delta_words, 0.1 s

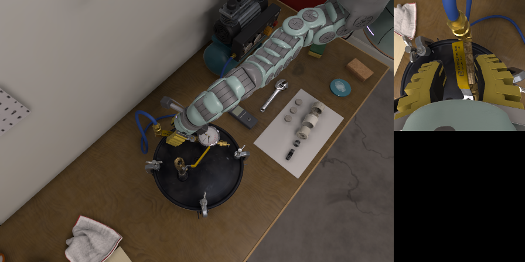R -66 720 293, -52 85 -2, 17 13 98, 39. Camera 1112, 0 92 38, 100 0 0

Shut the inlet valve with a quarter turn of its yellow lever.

R left 10 down 17 near 1 tipaway 0 close 7
